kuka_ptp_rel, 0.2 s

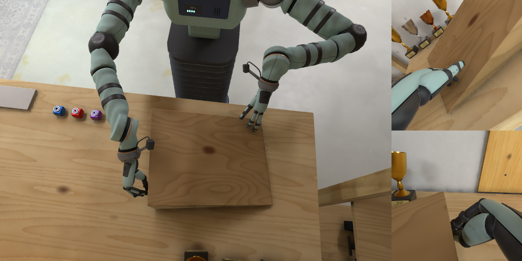R joints 83 31 -71 46 -126 41 -110, 738 -90 66, 30 58 -75, 91 -41 5, 0, tips 11 39 102, 19 42 105, 2 43 105. L joints 50 73 -44 131 83 -90 104, 421 214 30, -2 -18 -98, -100 -9 3, 9, tips 58 -74 73, 24 -89 102, 2 -101 105. Torso joints 383. Camera 820 71 819, -36 -5 -93, -13 99 -1

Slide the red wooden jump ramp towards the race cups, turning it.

R: PTP_REL {A1 -0.42, A2 2.16, A3 -0.09, A4 1.64, A5 0.05, A6 0.59, A7 0.55}
L: PTP_REL {A1 1.85, A2 -0.72, A3 -0.07, A4 -0.29, A5 1.40, A6 -0.93, A7 0.12}
L: GRIP(0.0)
L: SET_index({index_x 0.0, index_y -1.0, index_z -0.3})
L: SET_middle({middle_x 1.0, middle_y 1.1, middle_z 0.3})
